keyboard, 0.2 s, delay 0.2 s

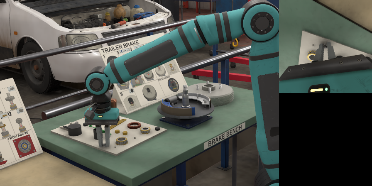R -156 643 1489, 0 100 0, -99 0 15, 14. Camera 1466, -2 30 95, 100 5 0

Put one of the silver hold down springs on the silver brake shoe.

> r21 x4
